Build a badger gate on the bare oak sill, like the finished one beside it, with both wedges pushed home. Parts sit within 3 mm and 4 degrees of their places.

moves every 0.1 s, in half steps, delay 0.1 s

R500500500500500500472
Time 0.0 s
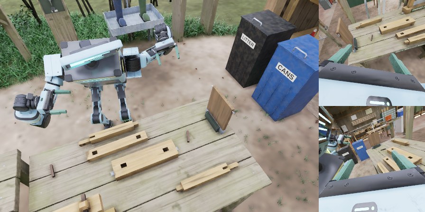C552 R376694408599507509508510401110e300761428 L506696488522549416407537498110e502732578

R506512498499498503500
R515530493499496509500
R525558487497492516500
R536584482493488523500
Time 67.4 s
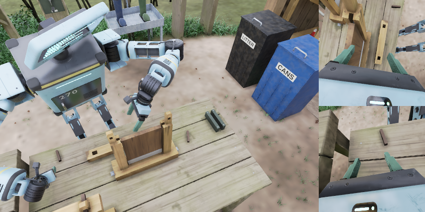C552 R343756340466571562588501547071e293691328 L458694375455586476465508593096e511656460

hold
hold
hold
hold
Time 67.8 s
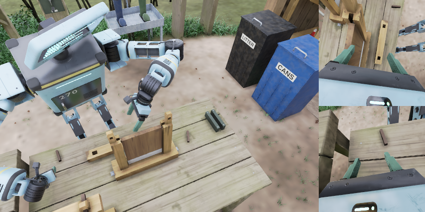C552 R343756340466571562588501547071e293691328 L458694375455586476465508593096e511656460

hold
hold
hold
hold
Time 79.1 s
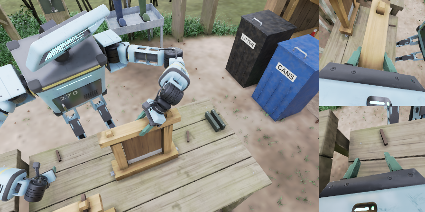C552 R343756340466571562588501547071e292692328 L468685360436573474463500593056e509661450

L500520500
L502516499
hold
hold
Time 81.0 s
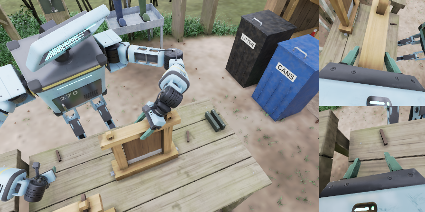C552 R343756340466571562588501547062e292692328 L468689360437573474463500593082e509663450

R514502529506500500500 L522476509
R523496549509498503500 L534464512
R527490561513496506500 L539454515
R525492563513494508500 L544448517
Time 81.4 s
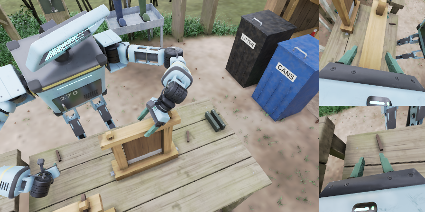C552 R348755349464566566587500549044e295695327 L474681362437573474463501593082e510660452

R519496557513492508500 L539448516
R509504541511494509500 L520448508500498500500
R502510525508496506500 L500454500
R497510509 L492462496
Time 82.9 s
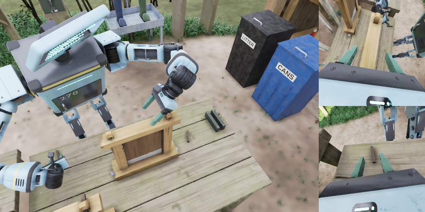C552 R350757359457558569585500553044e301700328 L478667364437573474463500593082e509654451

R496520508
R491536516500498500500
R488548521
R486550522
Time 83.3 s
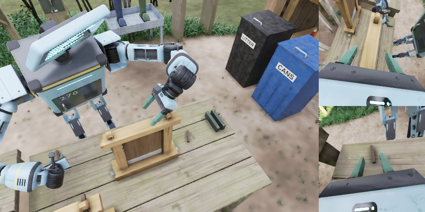C552 R349761360457558569585500553044e301702328 L478667364437573474463500593082e509654451

R489540518
R494526513498500501500
R497512505
hold
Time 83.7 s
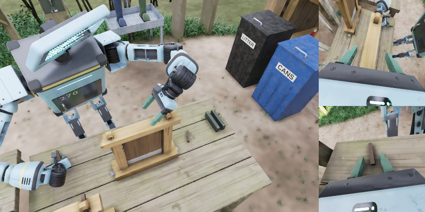C552 R347769364456558568584501554044e300705330 L478667364437573474463500593082e509654451

hold
R500500500500500500460
R500500500500500500460
R500500500500500500460
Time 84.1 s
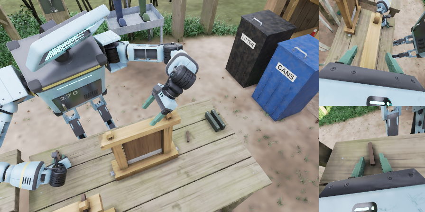C552 R347770364456558568584501554034e300706330 L478667364437573474463500593082e509654451

hold
hold
hold
R500498500
R500488500
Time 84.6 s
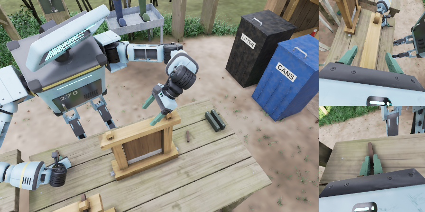C552 R347770364456558568584501554011e300706330 L478667364437573474463500593082e509654451

R500474500
R500460500e492478490
R500452500
R500456500
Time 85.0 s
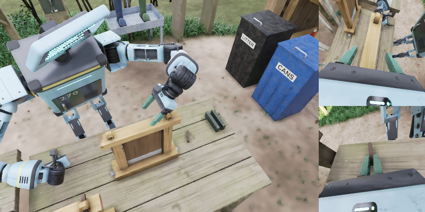C552 R347763364456559568584501554011e299703329 L478667364437573474463500593082e509655450

R500466500
R500480500
hold
hold
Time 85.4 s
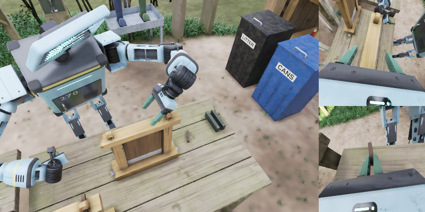C552 R347757364456558568584501554011e298700328 L478667364437573474463500593082e509655450

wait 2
B499503498
B499506496
L501500502 B498509494
B498512493
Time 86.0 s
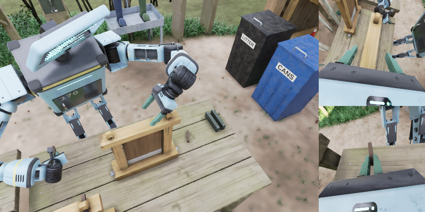C552 R347757365457558569585501553011e298700330 L478667364437573475463500593082e510655451

B497515491
B497517489
B496520487
B496523486
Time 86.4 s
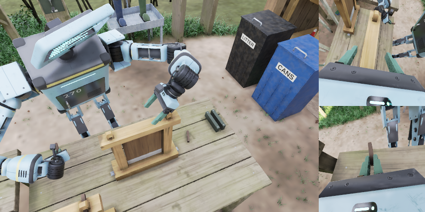C552 R349757371459558570586501550011e299700338 L481667366436573477466500594082e515655451

B495525484
B495527483
B494530481
B494532480
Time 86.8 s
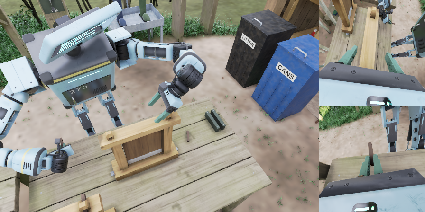C552 R354757380462558572589501546011e302700350 L485667369435573480471500596082e524655452

B494534478
B494535478
R500500500 B493536477
B493537476
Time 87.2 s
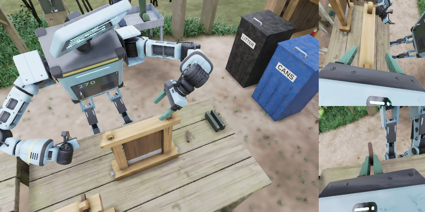C552 R360757392467558574591501540011e307700366 L490667372434573484477500597082e535655453

B493539475
B493540475
B493540475
B493540475
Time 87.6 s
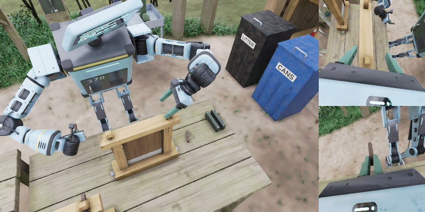C552 R367757403472558576594501534011e311700378 L495667375433573488484500599082e544655452

B493540474
B493540474
B493540475
B493540475
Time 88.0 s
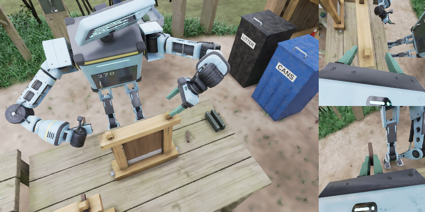C552 R377757417478558578597501526011e321700399 L503667378432573494492500600082e559655451

B493539476
B493537476
B493536477
B494535478
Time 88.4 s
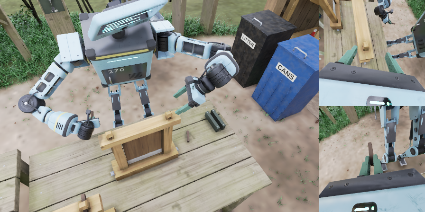C552 R387757428484558580598501519011e329700414 L509667380432573499499500600082e571655449

B494533479
B494531480
B494529482
B495527483
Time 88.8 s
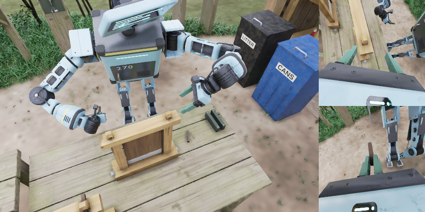C552 R396757437489558580599501513011e337700426 L515667381432573503506500600082e580655446

B496524484
B496522486
B496519488
B497516490
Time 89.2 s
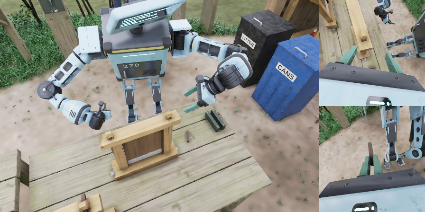C552 R402757443493558581600501508011e343700435 L519667382432573507510500599082e587655444

B497514491
B498511493
B498508495
B499505497
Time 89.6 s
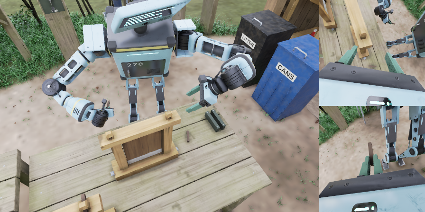C552 R406757446494558581600501506011e346700438 L521667382432573508512500599082e589655443

hold
hold
hold
R502496499497508503500
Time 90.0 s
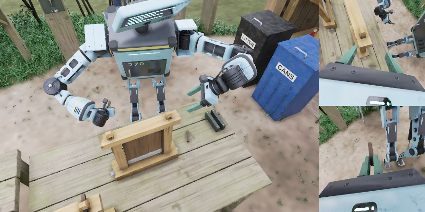C552 R407757447495558581600501506011e346700439 L522667382432573508513500599082e590655443

R507490496495518504500
R516480486492532507500
R526472477489542510500
R535464465487548511500
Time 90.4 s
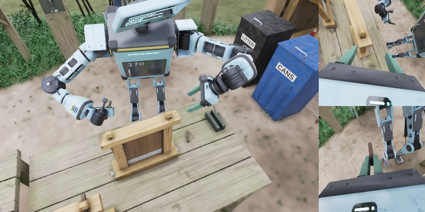C552 R409754445506562578599505489011e343696442 L522667382432573508513500599082e590655443

R542456454487552511500
R547450444487556511500
R547446440487556511500
R548442435488556508500
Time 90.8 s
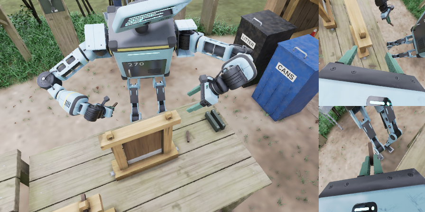C552 R418744434529571564586509450011e340691443 L522667382432573508513500599082e590655443

R547438434489556506500
R542436431489558504500e491468499
R540434430491558503500e492466496
R535430429490558501500
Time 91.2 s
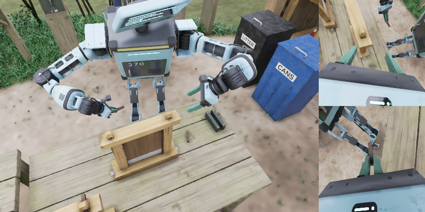C552 R427733422546577544562507422011e338687442 L522667382432573508513500599082e590655443

R532428430492558501500
R527426430493558498500
R523426431492558496500
R516426434492558494500
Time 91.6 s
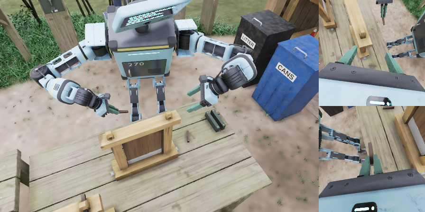C552 R434717407559579516524501403011e338681441 L522667382432573508513500599082e590655443

R510426435491556492500
R505426439491556492500
R501428441492558490500
R496432444492558490500
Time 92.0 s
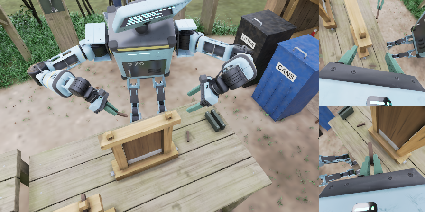C552 R437701393563576484482495402011e337676441 L522667382432573508513500599082e590655443

R491436446492556488500
R488440451492556488500e502478493
R487444454493556485500e505480490
R486452458491556486500
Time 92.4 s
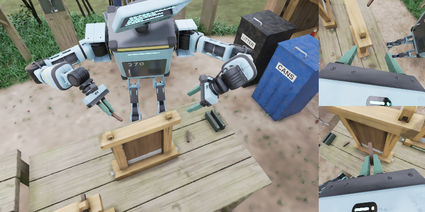C552 R435686382557568454443493418011e337671440 L522667382432573508513500599082e590655443

R485460463491556486500
R487472466494552487500
R491482472494544489500
R494492481495532491500
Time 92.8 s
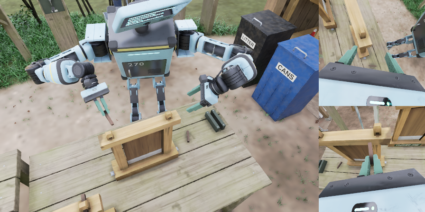C552 R432677374540560431415496447011e340670435 L522667382432573508513500599082e590655443

R496498489496522495500
hold
R502500499500504500500
R500500500
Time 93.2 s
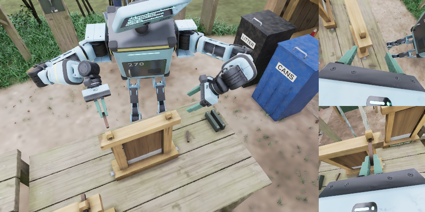C552 R431676371530556423407499463011e344670431 L522667382432573508513500599082e590655443

hold
R499502498
R504508488
R508516478
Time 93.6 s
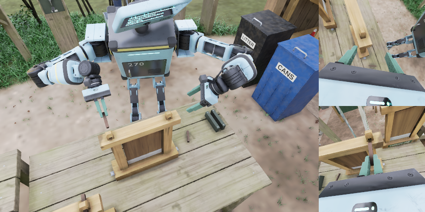C552 R431676370529556423407499464011e344670431 L522667382432573508513500599082e590655443

R509516476
R506510479
R504502482
R507500483
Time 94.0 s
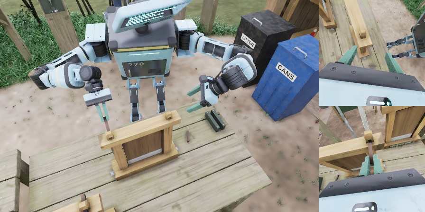C552 R433679366529556423407499464011e346672429 L522667382432573508513500599082e590655443

R509500482e509496491
R508500478e509494491
R510500473
R513502470
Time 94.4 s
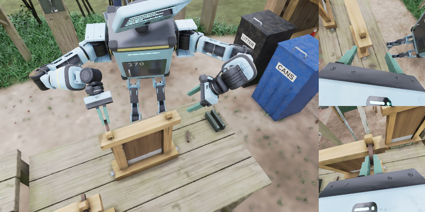C552 R434679361529556423407499464011e349672427 L522667382432573508513500599082e590655443

R513502470
R510502473
R505500484
hold
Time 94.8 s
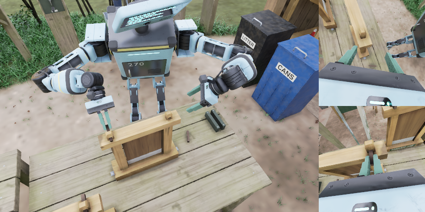C552 R437679355529556423407499464011e352672424 L522667382432573508513500599082e590655443

hold
hold
R500500500500500500515
hold
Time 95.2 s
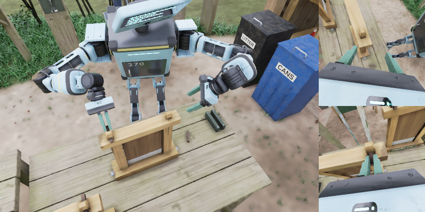C552 R437679355529556423407499464011e352672424 L522667382432573508513500599082e590655443

hold
hold
R499500504
R494504519
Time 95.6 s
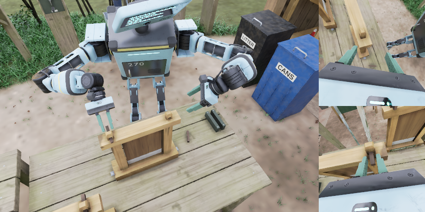C552 R437679355529556423407499463026e352672424 L522667382432573508513500599082e590655443

R486508534
R484512539
R488516534
R494512519
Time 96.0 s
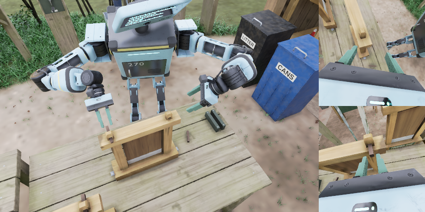C552 R434681362529556423407499464026e348673427 L522667382432573508513500599082e590655443

hold
hold
R500500500499500498474
hold
R498500501500500500500
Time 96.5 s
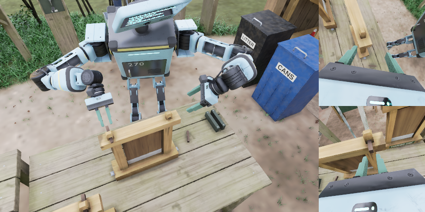C552 R434682363530556423407499464011e347674429 L522667382432573508513500599082e590655443

hold
R499500498
R504500492
R506500487
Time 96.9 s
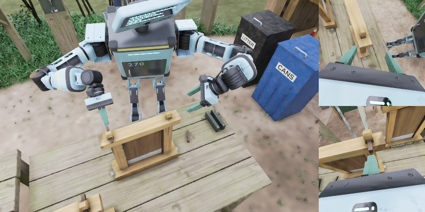C552 R434682363530556423407499464000e347674428 L522667382432573508513500599082e590655443

R506500485
R506500485
R506500485
R506500487
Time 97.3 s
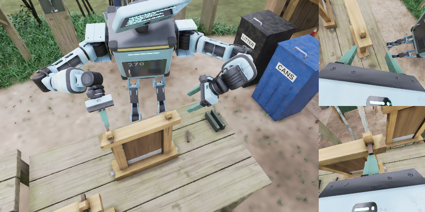C552 R435682360530556423407499464000e349674427 L522667382432573508513500599082e590655443

R503500491e503494497
hold
hold
hold
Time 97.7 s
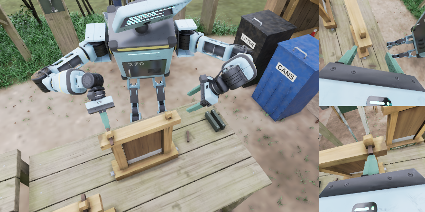C552 R436682358530556423407499464000e350673426 L522667382432573508513500599082e590654443

R494494515500500500540 L503518501497508499462
R487486532500500500540 L507540502495516497500
R482474542500500500540 L510566505491528497500
R483464544500500500531 L515586506485538494500
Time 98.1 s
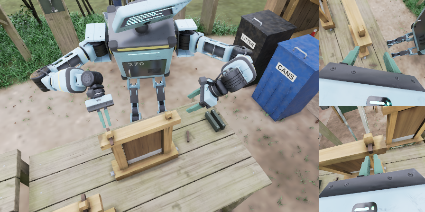C552 R434680363530556423407499464026e347672429 L523672383434574512521503598056e590658442

R489452529 L516602505485546492500
R497442509 L517610507485550492500
R503430495 L515614508487554494500e481536481
R505426490e519462481 L515612508489556493500
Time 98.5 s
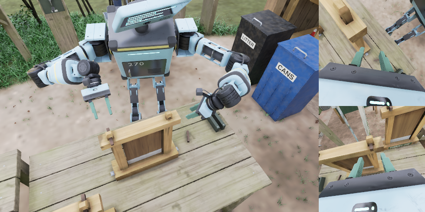C552 R432669368530556422407499464050e347667428 L526695384444579525553511584044e588667439

R502440493e513468487 L515614508491556492500
R500458500e508478493 L515618508493554492500
R499480503e502486499 L513618508495554491500
Re499492503 L513616508497556491500
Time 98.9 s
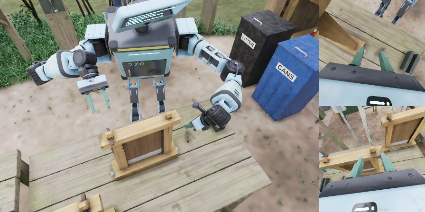C552 R432658367530556423407499464050e349662426 L529717385459583538580512559044e583673435

L514620510499556490500
L513616513501554489500
R500500500 L511602513501550489500
L508580512501542491500
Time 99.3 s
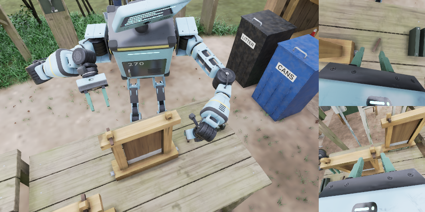C552 R432657367530556423407499464050e349661427 L532742388483585549597506522044e572682430

L508556510502530493500
L505534509503520495500
L501514504501510497500
L501504502500504500500
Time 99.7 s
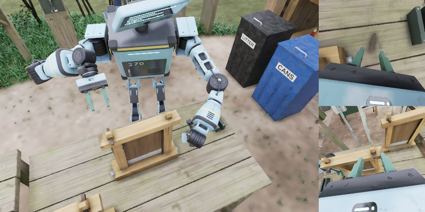C552 R432657367530556423407499464050e349661427 L533755390500585553600501498044e566687428

hold
hold
L499520504
L499540511
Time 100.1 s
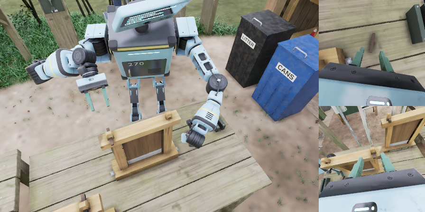C552 R432657367530556423407499464050e349661427 L533756390501585553600501496044e565688428

L501554516
L501554516497498499500
L500544513
L501528508500500500500
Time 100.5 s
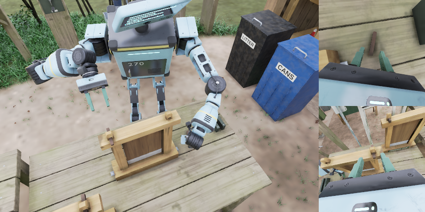C552 R432657367530556423407499464050e349661427 L533767393501585552600500497044e565693430

L499514503
hold
hold
L500500500500500500460
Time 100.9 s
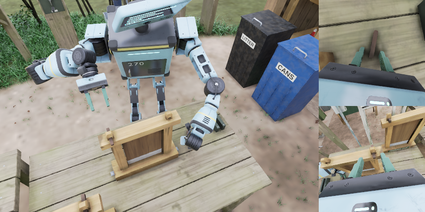C552 R432657367530556423407499464050e349661427 L533770394501585553600501497044e564694430

L500500500500500500460
L500500500500500500460
hold
hold
